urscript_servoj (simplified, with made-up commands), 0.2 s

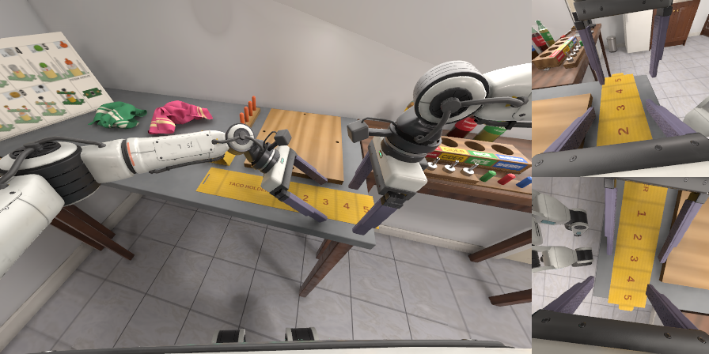R joints 125 54 -121 122 -73 76 -14, 379 -221 47, 2 5 -100, 97 -26 0, 116. L joints 79 18 -92 85 -54 45 -59, 425 -153 17, -21 -79 -57, -97 25 0, 113. Torso joints 310. Base. Head -1 47. Camera 149 -2 398, 68 -1 -74, -2 -100 0
right: servoj([2.1812, 0.9498, -2.1052, 2.1377, -1.2792, 1.3273, -0.2472])
right: rq_move(24)
left: servoj([1.3873, 0.3197, -1.6041, 1.4822, -0.9499, 0.7829, -1.0295])
left: rq_move(30)
set_torso([0.310])
set_base([0.000, 0.000, 0.0000])
set_head([-0.0202, 0.8269])

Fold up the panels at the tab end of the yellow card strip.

left: servoj([1.3909, 0.3128, -1.6058, 1.4746, -0.9498, 0.7948, -1.0307])
left: rq_move(38)
set_base([0.000, 0.000, 0.0001])
set_head([-0.0177, 0.8263])
